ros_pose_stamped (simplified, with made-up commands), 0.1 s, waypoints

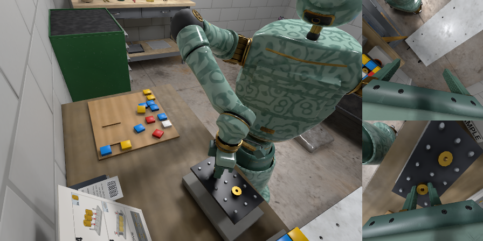R 506 -146 120, 0 0 -100, 97 25 0, 27. L 506 356 257, 0 0 -100, 0 100 0, 110. Base. Camera 882 -148 625, -70 -25 -67, -40 91 7
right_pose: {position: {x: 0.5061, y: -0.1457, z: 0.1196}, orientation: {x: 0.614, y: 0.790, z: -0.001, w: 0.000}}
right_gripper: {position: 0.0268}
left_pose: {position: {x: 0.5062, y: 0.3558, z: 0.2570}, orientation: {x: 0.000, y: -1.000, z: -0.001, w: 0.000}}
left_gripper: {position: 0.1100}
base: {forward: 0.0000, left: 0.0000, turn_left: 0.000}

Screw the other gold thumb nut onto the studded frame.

right_pose: {position: {x: 0.5065, y: -0.1468, z: 0.1191}, orientation: {x: 0.573, y: 0.820, z: -0.001, w: 0.000}}
right_gripper: {position: 0.0004}
left_pose: {position: {x: 0.5063, y: 0.3554, z: 0.2572}, orientation: {x: 0.000, y: -1.000, z: 0.000, w: 0.000}}
base: {forward: -0.0001, left: 0.0000, turn_left: -0.001}
